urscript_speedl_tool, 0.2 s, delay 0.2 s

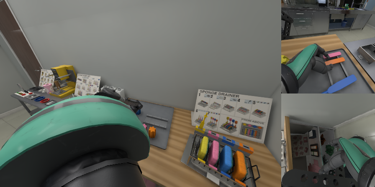R 149 719 -264, 11 9 99, 71 69 -14, 96, tips 15 -12 123, 21 106 124, 4 106 125, -13 107 122, -28 104 102. L -205 580 570, -59 76 27, 41 0 91, 12, tips 15 -28 124, 15 -66 126, 7 -43 74, -10 -41 66, -21 -39 59. Base. Head 63 28. Camera 1420, -2 49 87, 100 4 0

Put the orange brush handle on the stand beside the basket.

speedl(in_tool([0.000, 0.000, 0.000, 0.00, 0.00, 0.00]), a=5) # right
rq_move(0) # right
set_thumb([0.000, 0.000, 0.000]) # right
set_index([0.000, 0.000, 0.000]) # right
set_middle([0.000, 0.000, 0.000]) # right
set_ring([0.000, 0.000, 0.000]) # right
set_little([0.000, 0.000, 0.000]) # right
speedl(in_tool([-0.012, 0.009, 0.013, 0.00, 0.00, 0.00]), a=5) # left
rq_move(224) # left
set_thumb([0.000, 0.000, 0.000]) # left
set_index([0.000, 0.000, 0.000]) # left
set_middle([0.000, 0.000, 0.000]) # left
set_ring([0.000, 0.000, 0.000]) # left
set_little([0.000, 0.000, 0.000]) # left
set_base([0.000, 0.000, 0.00])
set_head([0.00, 0.00])
